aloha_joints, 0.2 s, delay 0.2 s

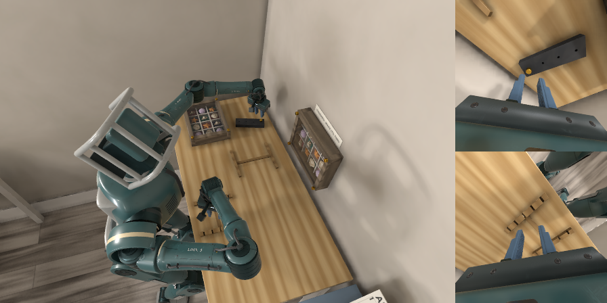R joints 106 16 -106 128 -85 72 38, 272 -20 122, 2 -1 -100, -95 31 -2, 31. L joints 81 63 -85 59 -100 77 -137, 534 568 96, 15 15 -98, -72 70 0, 27. Torso joints 349. Base. Camera 285 -539 1180, 4 62 -78, 100 -7 0
[1.418, 1.102, -1.477, 1.032, -1.746, 1.342, -2.394, 0.24, 1.852, 0.271, -1.848, 2.234, -1.490, 1.264, 0.662, 0.28, 0.349, 0.000, 0.000, 0.000]

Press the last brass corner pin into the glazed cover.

[1.397, 1.074, -1.481, 0.997, -1.747, 1.310, -2.432, 0.24, 1.852, 0.272, -1.849, 2.235, -1.490, 1.263, 0.662, 0.28, 0.349, 0.000, 0.000, 0.000]
